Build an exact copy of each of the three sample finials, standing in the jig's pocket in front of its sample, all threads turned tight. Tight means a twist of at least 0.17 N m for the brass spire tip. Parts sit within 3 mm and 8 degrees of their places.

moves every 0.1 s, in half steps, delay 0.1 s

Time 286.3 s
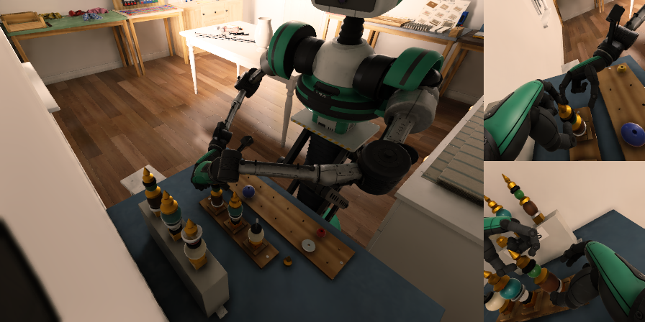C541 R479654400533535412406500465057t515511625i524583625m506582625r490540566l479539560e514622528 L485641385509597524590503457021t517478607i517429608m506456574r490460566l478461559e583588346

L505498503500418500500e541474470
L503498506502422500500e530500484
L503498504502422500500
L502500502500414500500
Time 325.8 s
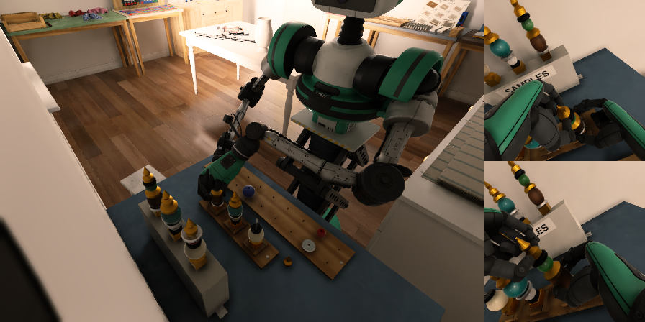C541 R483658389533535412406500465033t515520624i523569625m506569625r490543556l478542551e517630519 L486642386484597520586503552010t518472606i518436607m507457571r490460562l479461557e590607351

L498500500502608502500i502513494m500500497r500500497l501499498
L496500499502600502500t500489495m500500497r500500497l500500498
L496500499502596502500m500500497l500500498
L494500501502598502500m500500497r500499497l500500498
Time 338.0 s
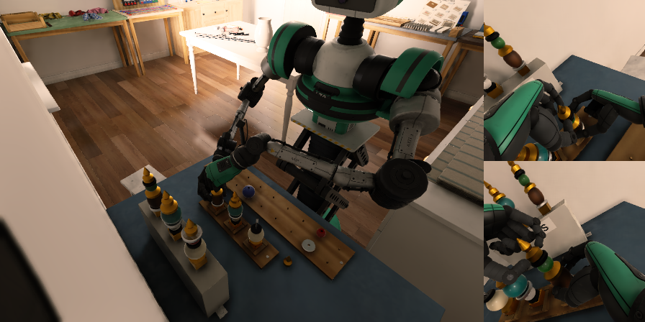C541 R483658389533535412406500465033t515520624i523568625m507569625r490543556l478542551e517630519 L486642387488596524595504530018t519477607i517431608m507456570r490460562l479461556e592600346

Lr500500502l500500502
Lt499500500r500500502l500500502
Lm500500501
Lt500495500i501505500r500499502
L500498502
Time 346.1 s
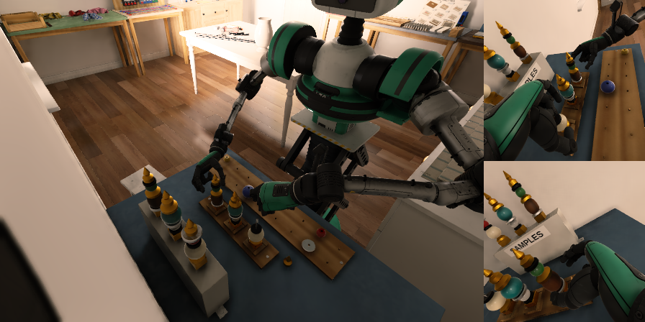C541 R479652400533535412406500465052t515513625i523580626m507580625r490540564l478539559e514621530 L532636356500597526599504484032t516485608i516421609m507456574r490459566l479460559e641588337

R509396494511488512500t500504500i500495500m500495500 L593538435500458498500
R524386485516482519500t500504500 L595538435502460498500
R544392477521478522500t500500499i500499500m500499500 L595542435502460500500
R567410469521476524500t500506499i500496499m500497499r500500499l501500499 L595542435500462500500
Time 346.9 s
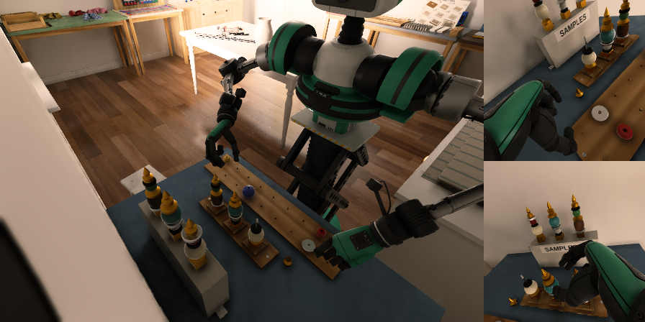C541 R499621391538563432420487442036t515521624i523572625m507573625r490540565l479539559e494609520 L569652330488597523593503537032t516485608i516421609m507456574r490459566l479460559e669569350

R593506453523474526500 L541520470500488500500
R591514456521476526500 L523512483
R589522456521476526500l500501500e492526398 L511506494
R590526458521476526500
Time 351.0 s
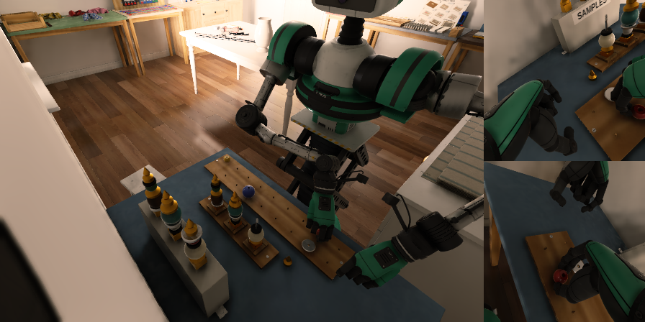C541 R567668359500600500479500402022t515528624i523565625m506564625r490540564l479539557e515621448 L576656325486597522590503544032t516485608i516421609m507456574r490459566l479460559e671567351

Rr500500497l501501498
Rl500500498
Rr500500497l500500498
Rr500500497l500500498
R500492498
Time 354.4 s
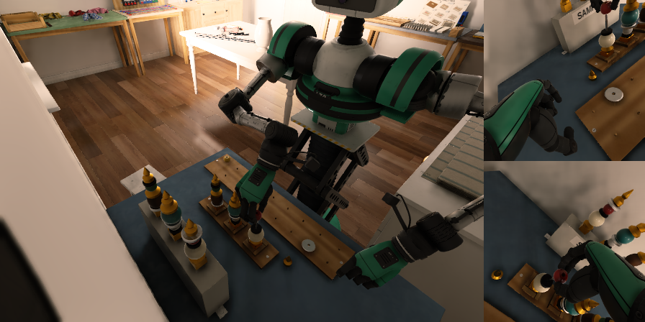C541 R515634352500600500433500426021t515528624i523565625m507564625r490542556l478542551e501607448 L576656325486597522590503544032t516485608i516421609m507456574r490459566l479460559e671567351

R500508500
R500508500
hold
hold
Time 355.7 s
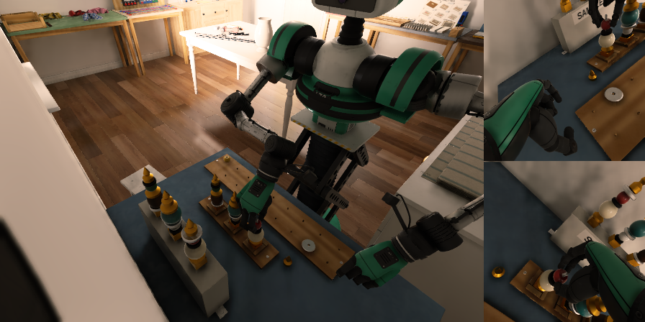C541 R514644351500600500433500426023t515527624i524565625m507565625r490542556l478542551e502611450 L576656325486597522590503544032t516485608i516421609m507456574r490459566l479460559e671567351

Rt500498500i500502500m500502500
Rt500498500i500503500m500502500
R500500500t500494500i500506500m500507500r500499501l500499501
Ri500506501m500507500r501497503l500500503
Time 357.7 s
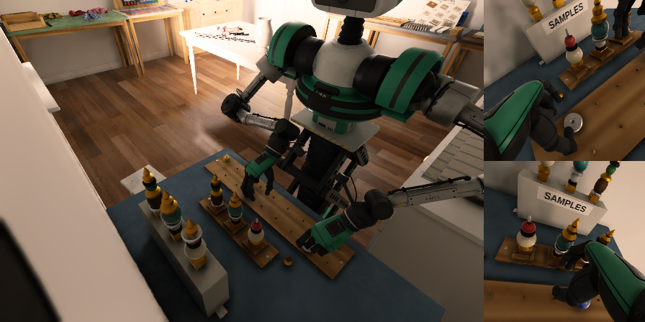C541 R520652386505597475406496467039t515520624i524574626m506574625r490540566l479539560e501626479 L557662348486597522590504544032t516485608i516421609m507456574r490459566l479460559e662580345

R502524522 L500500500
hold
R500502502
hold
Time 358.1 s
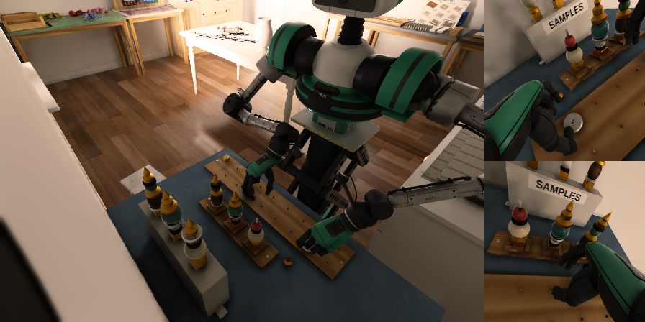C541 R520656388504597474405496470039t515520624i524574626m506574625r490540566l479539560e502627482 L557662348486597522590504544032t516485608i516421609m507456574r490459566l479460559e662581345

hold
Rt500499500i500502500m500499500
Rt500492501i499510501m499492497
Rt500481501i496521501m498478480
Rt500473499i493525499m499472460
R500500500t500477498i494521497m501480455
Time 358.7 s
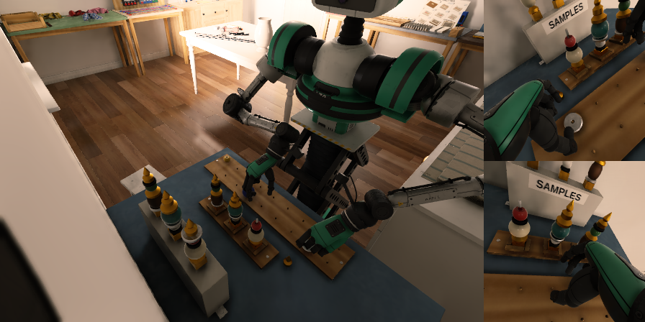C541 R520656388504597474405496470054t515503626i520594627m505551605r490540566l479539560e502627482 L557662348486597522590504544032t516485608i516421609m507456574r490459566l479460559e662581345

Rt500485497i495512497m501492471
Rm501498490
Rm500500497
Rt500499500m500500498
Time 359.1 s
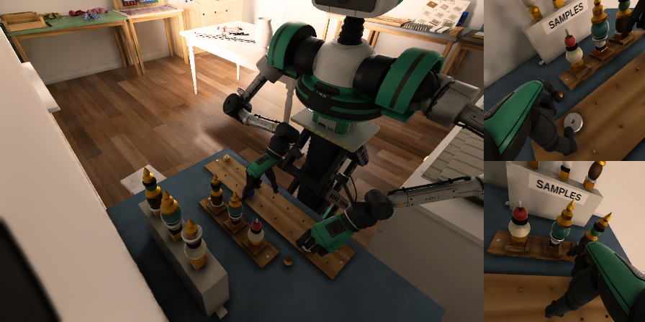C541 R520656388504597474405496470071t515488623i515606624m506543576r490540566l479539560e502627482 L557662348486597522590504544032t516485608i516421609m507456574r490459566l479460559e662581345

hold
hold
L503512504
L503528506
L503544507500502500500
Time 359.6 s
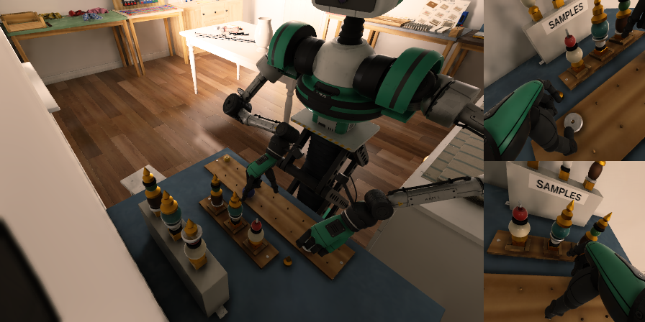C541 R520656388504597474405496470071t515488623i515606624m506543575r490540566l479539560e502627482 L557664348486597521590504544032t516485608i516421609m507456574r490459566l479460559e661582345

L503552504t500497499i500503499e485522495
L502546502t500497500e485518495
L500530500t500493499i501507498m500500498r500500498l500500498
L500514502t500501500i500499500m499500500r500501500l500501500
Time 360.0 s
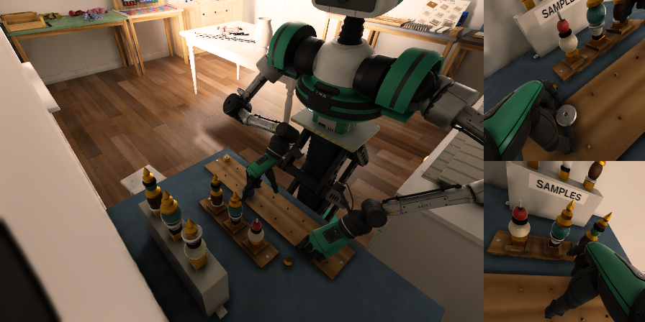C541 R520656388504597474405496470071t515488623i515606624m506543575r490540566l479539560e502627482 L557673349486597522590503543028t516483608i516423608m507456574r490459566l479460559e659585344

Lt500495498i501505498m500500499r500500498l500500499
L500504500t500501499i500499500m500500501r500500501l500500501
Lt500498500i500503500m500500501l500500501
Lt500501501i500500501
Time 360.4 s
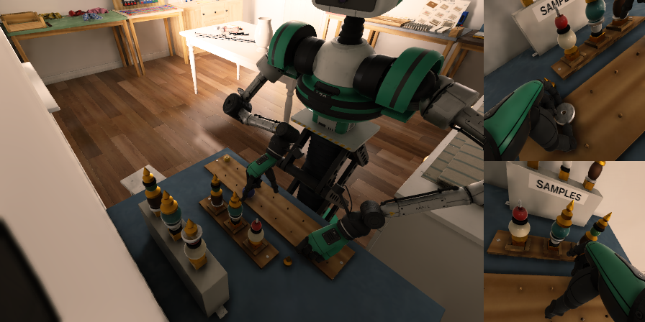C541 R520656388504597474405496470071t515488623i515606624m506543575r490540566l479539560e502627482 L557674349486597522590504543025t516481606i517426607m506456573r490460565l479461559e659586344

Lt500495500i501506499m500500499r500500499l500500499
Lt501490498i502510497m500500497r500500497l501500497
Lt501486497i502513495
Lm500500497r500500497l501499497
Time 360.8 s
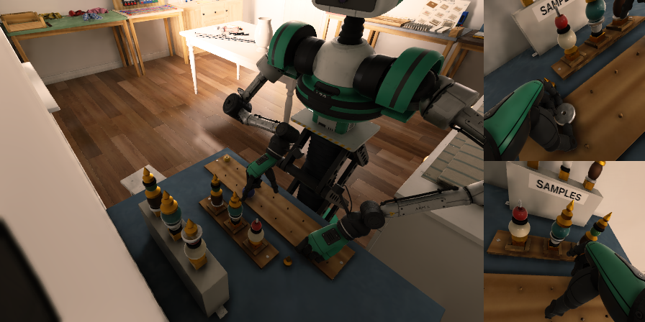C541 R520656388504597474405496470071t515488623i515606624m506543575r490540566l479539560e502627482 L557674349486597522590503543022t517480606i517428607m506456572r490460564l479461557e659586344

Lt501485496i502513495m500500497r500500497
Lm500500497l500500498
Lm500500497r500500497l500500498
Lm500500497l500500498
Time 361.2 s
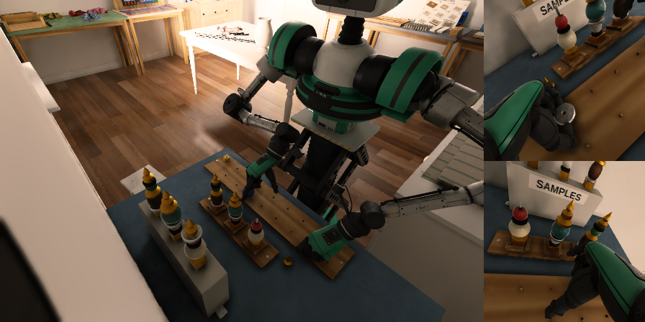C541 R520656388504597474405496470071t515488623i515606624m506543575r490540566l479539560e502627482 L557674349486597522590503543022t517479606i517428607m506456568r490460561l479460554e659586344

Rt500510502i500495502 L500496500
Rt500515501i500489501 L500484500m500500497r500499497l500499498
Rt500515499i500487501 L496460499500498500500t500488496i502512496m500500497
Rt500511494i500487496 L489436498500496500500t500493498i501507498l500499498
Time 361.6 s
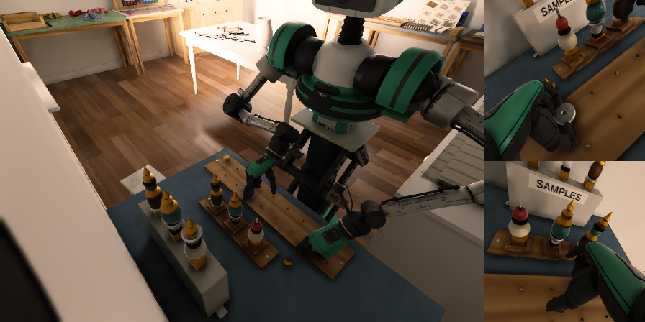C541 R520656388504597475405496470052t515502624i515595625m506543575r490540566l479539560e502627482 L557671349486597522590503544022t517479607i517428607m506456564r490459557l479459552e660584344

Rt500510488i500488488 L473420497500492500500t500494498i501506498m500499498r499499499l500499499
Rt501511484i501487483 L450418495500488500500t500493498i501507497
Rt501510488i501490487 L429422491500484500500t500492498i501509497r500499499
Rt500504495i500497498 L418428489500482500500t500490497i501510496r500498499
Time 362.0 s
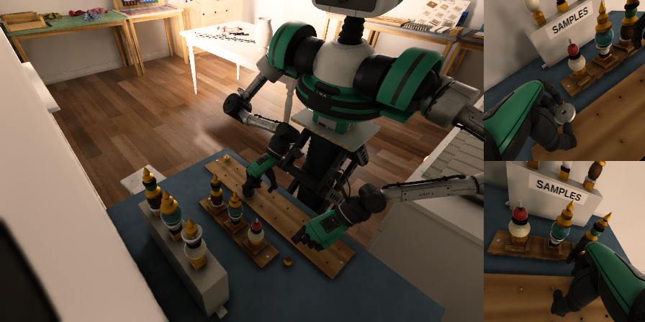C541 R520656388504597474405496470030t516515609i516578609m506543575r490540566l479539560e502627482 L548655347484597520586504551022t517479606i517428608m506455563r490458556l478458551e657583343

Rt500504498i500500502m500500499r500500499l500500499 L415434490500480500500t501489496i502512495
Rt500504499i500500499m501500500r500501500l501500500 L413440491500480500500t500487496i502513495
Ri500498496 L419448491500484500500
Ri500498497r500500501 L429458493500488500500t501485495i503515494e429520483
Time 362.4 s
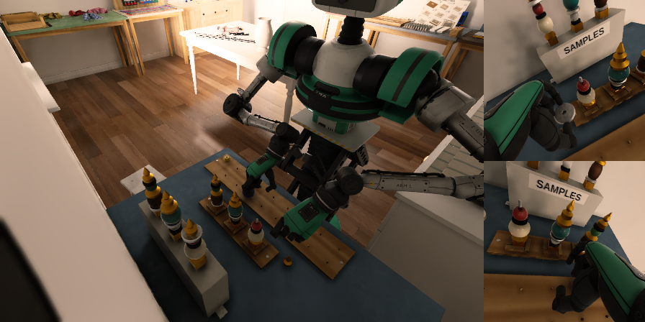C541 R520656388504597474405496470025t516520607i516577609m507543574r490540566l479539559e502627482 L531643345482596519579503561022t517479606i517428608m506455563r490457556l478458551e644590339

Ri500498499m499500500 L446468496500492500500e443510489
Rt500499499i500498499 L463478497500494500500
Rt501503499i501495499m500500497r500500498l500501498 L477486496498496500500
Rt500498500i500499500m501500500r500500499l500501500 L487494498
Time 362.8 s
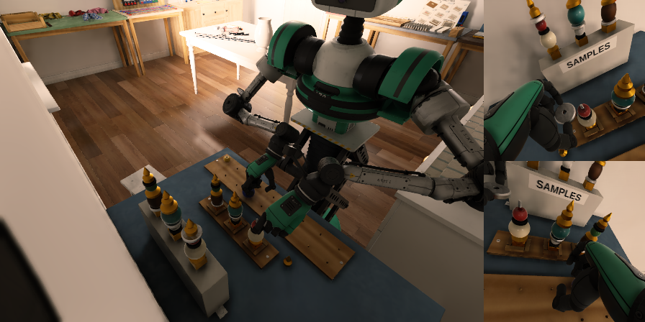C541 R520656388504597474405496470023t516521606i517574607m506543574r490540566l479539559e502627482 L522638344481597518576503565022t517479606i517428608m506455563r490457556l478458551e635592337

Rt500502500i500497500m500500499r500500499l500500499 Lt500489497i501511496
Rt500499501i500501501m500500502r500500501l500500501 Lt499493498i500508497
Rt500501500i500498500m499500500 L500498500
Rt500499500i500501500m500500501l500500501
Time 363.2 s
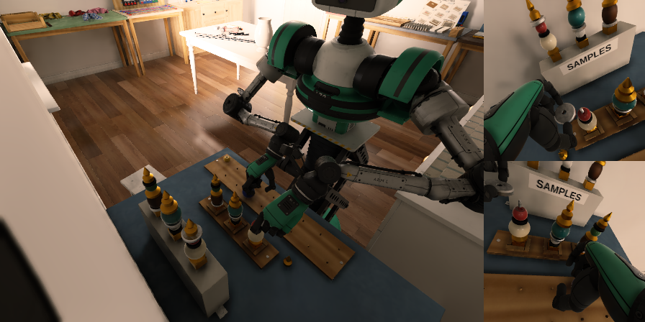C541 R520656388504597474405496470021t516521607i517572607m506543574r490540566l479539559e502627482 L522638344481597517576503565022t517479606i517428608m506455563r490457556l478458551e634592337

Ri500501500
L498500502
L492500510
L485502517
L478504525
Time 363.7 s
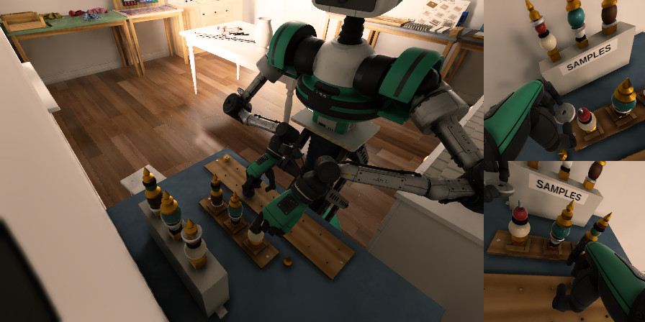C541 R520656388504597474405496470022t516521606i517573607m506543574r490540566l479539560e502627482 L521638345481597517576503565022t517479606i517428608m506455563r490457556l478458551e632593337

L476504525
L481504520t500492498i501509497
L490504510t501490497i502511496
L497506505t500489497i502512496
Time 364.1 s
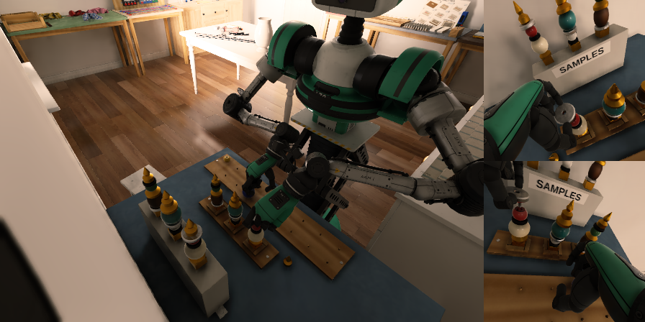C541 R520656388504597474405496470022t516521606i517573607m506543574r490540566l479539560e502627482 L516639349481597517576503565022t517479606i517428608m506455563r490457556l478458551e628595337

L500508502t500487496i502513494
L502508500t501486496i503515494
L500510500t501485495i503515493
L500508500
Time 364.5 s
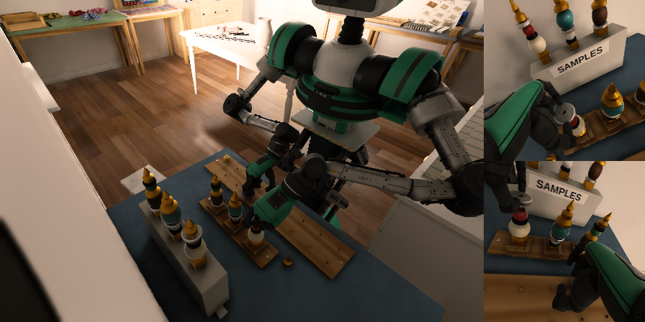C541 R520656388504597474405496470022t516521606i517573607m506543574r490540566l479539560e502627482 L516640350481597517576503565022t517479607i517428608m506455563r490457556l478458551e628596337

L500506500
L500504500
hold
hold
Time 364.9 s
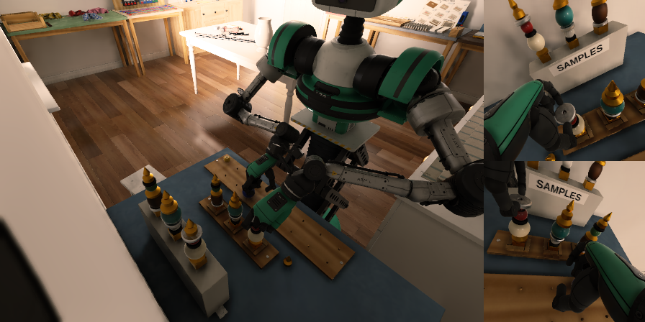C541 R520656388504597474405496470022t516521606i517573607m506543574r490540566l479539560e502627482 L516642350481597517576503565022t517479607i517428608m506455563r490457556l478458551e628597337

hold
L500504500
L500510500t500489497i501512495
L500514500t500496499i500504499
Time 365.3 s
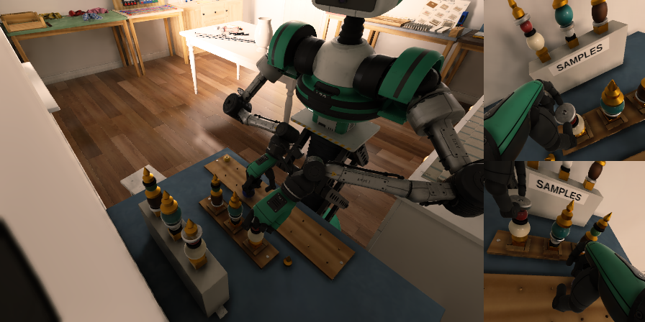C541 R520656388504597474405496470022t516521606i517573607m506543574r490540566l479539560e502627482 L516643350481597517576503565022t517479607i517428608m506455563r490457556l478458551e628597338

L500512500t500501500i500499500
Lt500502500
Lt500503500i500498500
Lt498503500i500497500
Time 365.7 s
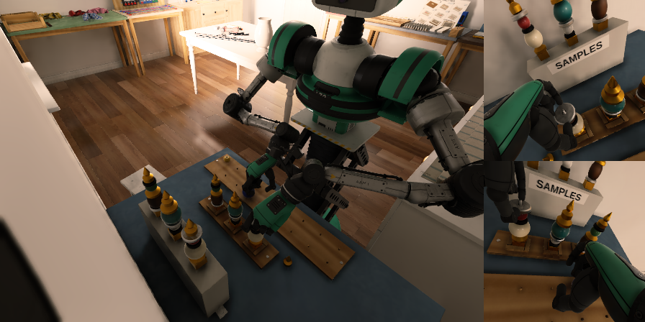C541 R520656388504597474405496470022t516521606i517573607m506543574r490540566l479539560e502627482 L516644350481597517576504565025t517481607i517427608m506455563r490457556l478458551e628597338

Lt498505502i500493501m500500502r500501501l500501501
Lt499504502i499494501m500501506r500500503
Lm500502507r500501504l501502505
Li499499500m500501507r500502507l501501504
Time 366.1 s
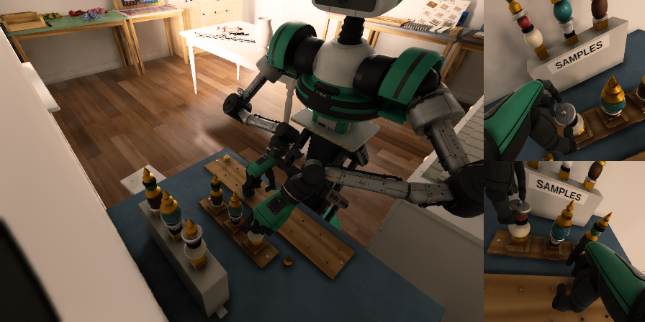C541 R520656388504597474405496470022t516521606i517573607m506543574r490540566l479539560e502627482 L516645350481597517576503565032t515485608i516420609m506456568r490457558l478460553e628597338

L500490500m500500506
L502476500502498502500r500500503l501501503
L512466489505496507500r500500502
L529468472513494514500m500500501r500500502l500501503
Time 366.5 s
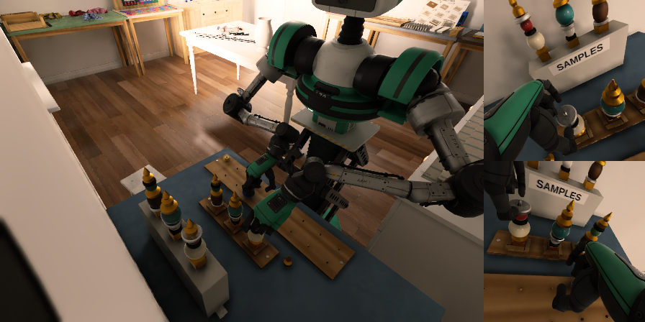C541 R520656388504597474405496470022t516521606i517573607m506543574r490540566l479539560e502627482 L517641349479596519575504566032t516485609i516420609m506457573r490459564l479461557e629596338

L546482454520492521500
L556500444525490526500r500501501
R503494493 L560512441526488530500
R505486483 L558518442527486532500
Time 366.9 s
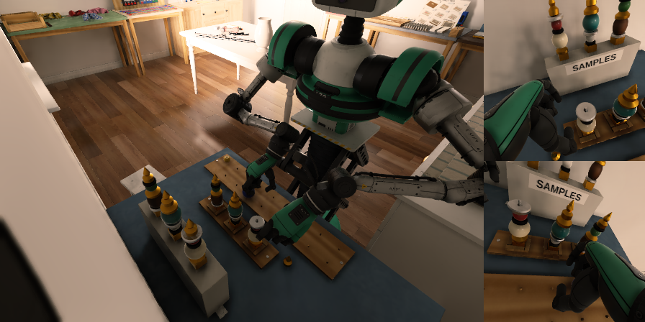C541 R520655388504597474405496470022t516521606i517573607m506543574r490540566l479539560e502627482 L526639340462587531570505572032t516485609i516420609m506457574r490460566l479461559e647590340

R513472463e505496450 L555522447528486531500
R521458439e512492424 L553524449528486531500
R524456432e517490419 L544522455523488526500
R518466448 L531514470516492519500
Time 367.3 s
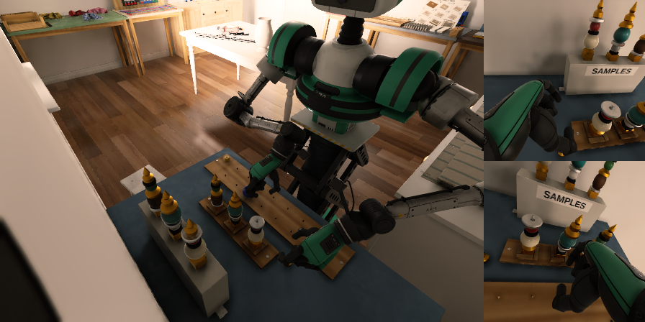C541 R524648378505597474405497470022t516521606i517573607m506543574r490540566l479539560e504625469 L536643330442571541562505579032t516485609i516420609m506457574r490460566l479461559e658584343

R512480465 L519510482511496512500
R509484472 L514508489508498509500
R509484472e507500482 L513506485506496509500e500484498
R511484471e510494467 L513508481506494509500e495482495
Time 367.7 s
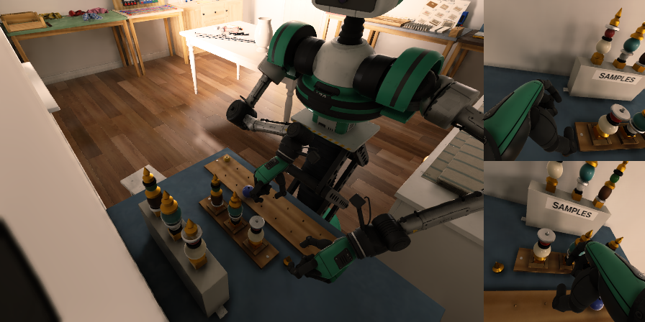C541 R526645371505597475405497470022t516521606i517573607m506543574r490540566l479539560e507624462 L539645327436563543559505581032t516485609i516420609m506457574r490460566l479461559e659582344

R510484469e508492466 L515506481508496509500e492478491
R517482450e519484450 L526514477512496512500e495480495
R527474419e535474426 L542522463520494521500
R535484397e537456409 L553534457525492526500
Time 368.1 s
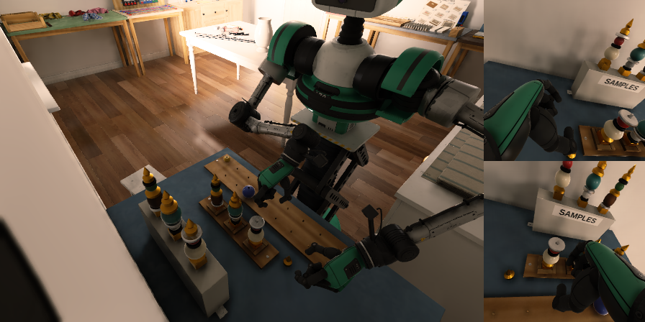C541 R529641361505597475405497470022t516521606i517573607m506543574r490540566l479539560e511621452 L544647321428553545555504583032t516485609i516420609m506457574r490460566l479461559e658578343

R540506390e531440408 L552536453525490526500
R534540404e524438424 L541528459518492519500
R526570424e524448444 L529520470511494512500
R515588452e519464464 L517510484505496507500
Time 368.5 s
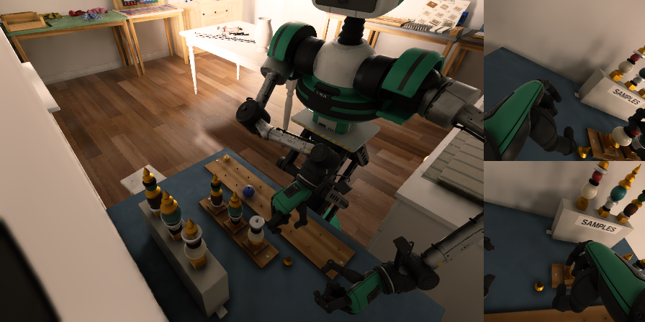C541 R536648341504597475405496470022t516521606i517573607m506543574r490540566l479539560e517609436 L553652313419536547550500587032t516485609i516420609m506457574r490460566l479461559e657581342

R509588474e516482479 L507504495
R504574489e513500493
R502554498
R500530500
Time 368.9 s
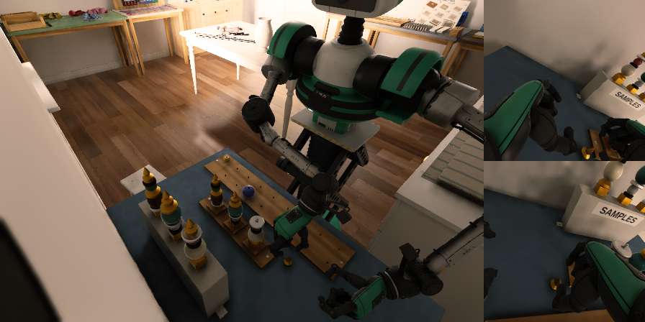C541 R537662337504597475405496470022t516521606i517573607m506543574r490540566l479539560e521608433 L554653312418534547550500587032t516485609i516420609m506457574r490460566l479461559e656581342

hold
hold
hold
Lt500501501i500499502m500500501
Lt501505508i501493510m499498514
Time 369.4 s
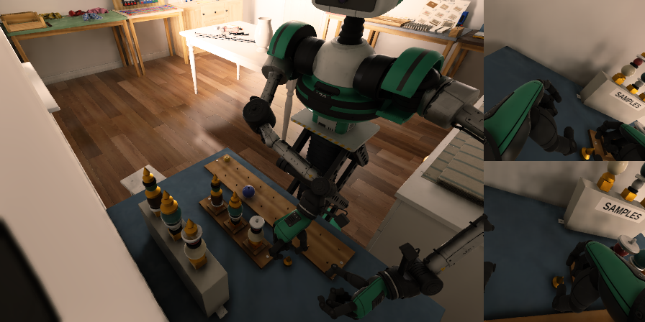C541 R537664337504597474405496470022t516521606i517573607m506543574r490540566l479539560e521608433 L554653312418535546549500587032t516486609i515420609m506457574r490460566l479461559e656581342

Lt503514514i504483515m498487535
Lt498521513i504476511m499456547
Lt498519507i506486506m501446536
Lt501512502i505496502m502452516
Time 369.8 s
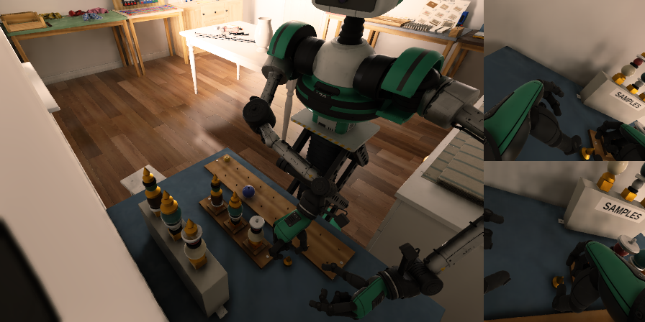C541 R537664337504597474405496470022t516521606i517573607m506543574r490540566l479539560e521609433 L554653312418535546549500587083t515506624i520396624m505420623r490460566l479461559e656581342

Lt500505499i504499500m502476501
Lt500503499m500489499
Li501497499m500495500
hold
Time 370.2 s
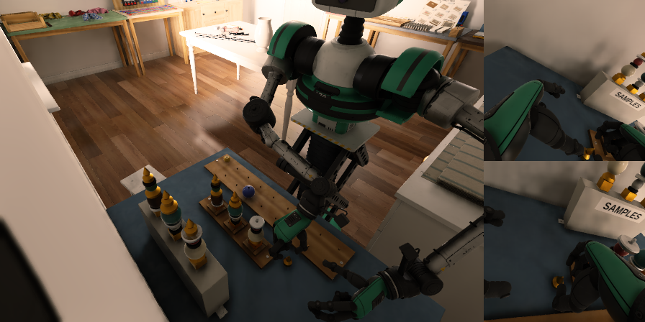C541 R537664337504597474405496470022t516521606i517573607m506543574r490540566l479539560e521609433 L554653312418535546549500587096t516512623i524394624m506394625r490460566l479461559e657581342

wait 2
R500512502
R499528504
R499544504
R500548502t501503500i500497500
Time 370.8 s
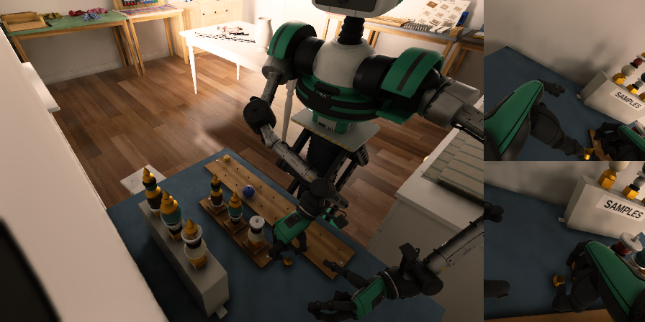C541 R537668338505597475405497470022t516521606i517573607m506543574r490540566l479539560e522610434 L554653312418535546549500587096t516512623i524394624m506393625r490460566l479461559e657581342

R500542500t500502500i500498500
R500530500t501507498i501494498m500500498r500500498l500500498
R500514500t500500499i500499500m500501500r500501500l501500500
Rt501504499i501495499m500500499r500500499l500500499
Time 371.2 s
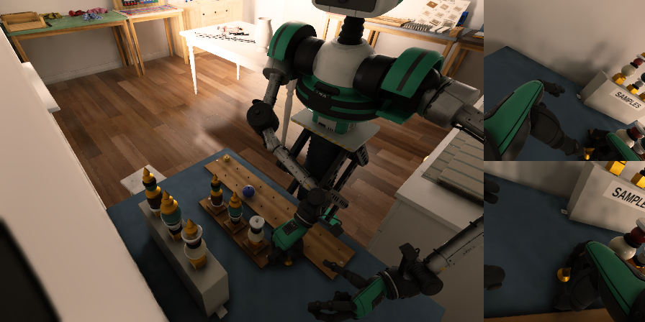C541 R537675338504597474405497470016t517525606i517569606m506543573r490540565l479539559e525612434 L554653312418535546549500587096t516512623i524394624m506393625r490460566l479461559e657581342

Rt500498501i500501501m500500501r500500501l500500501
Rt500500501i500498500
Rt500505499i501494498m500500498r500500498l500500498
Rt500503501i500496501m500500501r500500501l501500500
Rt500504500i500496501m500500501r500500501l500500501
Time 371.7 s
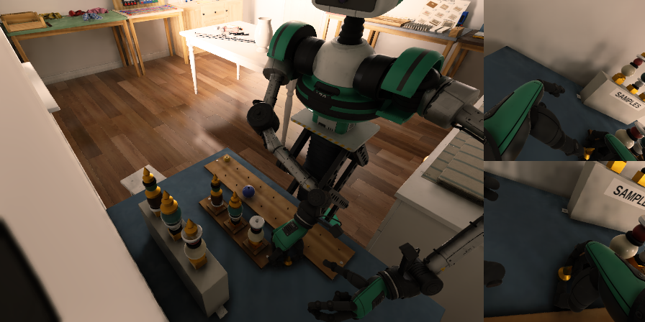C541 R537676338504597474405496470012t517527606i518565606m506544573r490540565l478539558e525612434 L554653312418535546549500587096t516512623i524394624m506393625r490460566l479461559e657581342

Rt500501500i500499501m500500501r500500501l500500501
Rt501507497i501494496m500500497r500501498l500500498
Rt501512495i502489494r500500497
Rt501512495i502489494m500500497r500500497
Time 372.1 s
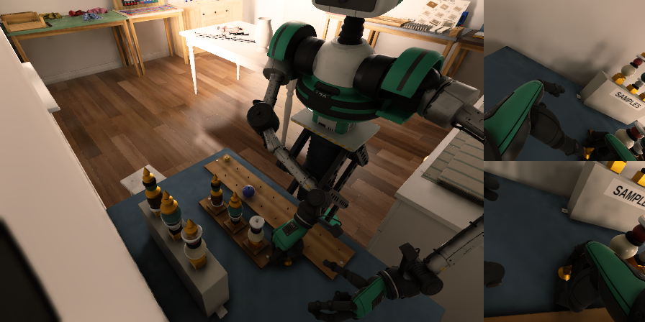C541 R537676338504597474405496470010t517529606i518564607m506543572r490541564l479539558e525612434 L554653312418535546549500587096t516512623i524394624m506393625r490460566l479461559e657581342

Rt501514495i502487494m500500497r500500497l501501497
Rm500500497r500500497
Rm500500497r500500497
Ri503486493m500500497r500500497l500500498
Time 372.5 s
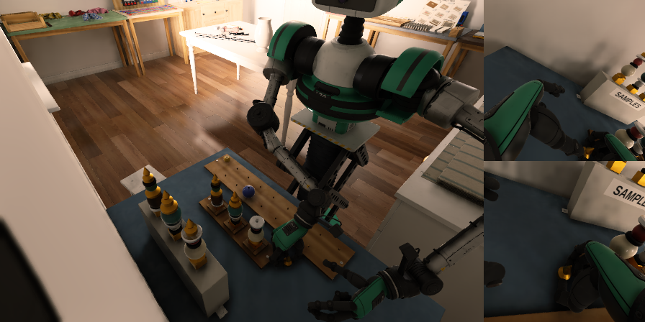C541 R537675338504597474405496470009t517529606i518564607m506543568r490540561l479540555e525612434 L554653313418535546549500587096t516512623i524394624m506393625r490460566l479461559e656581342

hold
Rm500500497r500501497l500500498
R500494500 Lt499489502i500505502m500506500
R500480500 Lt499483502i500511501m500511500
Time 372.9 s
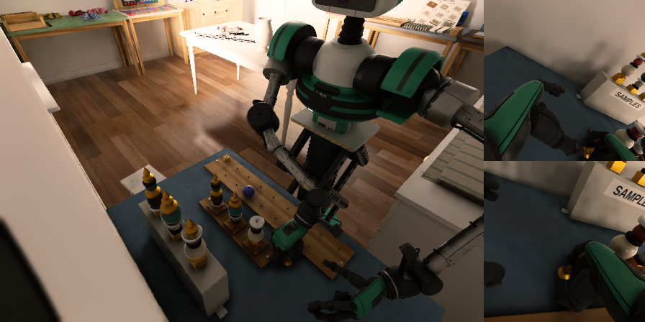C541 R537675338504597474405497470009t517529607i519564607m506544565r490541558l479540553e525612434 L554653312418535546549500587096t515510623i524395625m506395626r490460566l479461559e656581342

R500454500m500501498r499501499l500501499e481484498 Lt500484501i500511501m500511500
R500428500e473474495 Lt500489500i500511500m500512500
R498406500e470468494 Lt500497500i500510500m500511500
R498396500r500501499l500501499e472466493 Lt500495500i500501500m500502500
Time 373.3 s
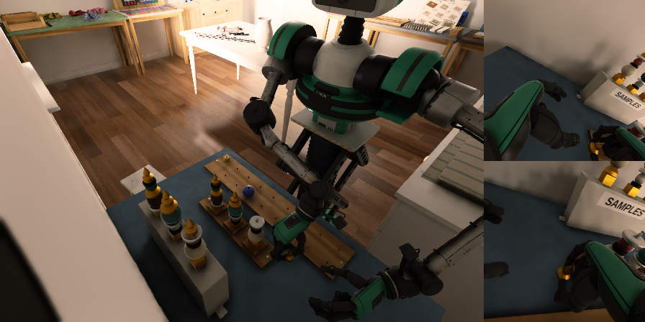C541 R537663338504596474405496470010t517529607i519564608m506545563r490542557l478541552e520608434 L554653312418534546549500587069t515494625i524410626m506410625r490460566l479461559e657581342

R491396506500492500500e455456499 Lt500488500i500504500m500504500r500500499l500499499
R473408518500480500500e428450516 Lt500499500r500500501l500500501
R451424530502470500500e410458542 Lt500496500m500505500r500499500l501500500
R436442539502464498500e408470561 Lt500506500m500502500r500500501l501500501
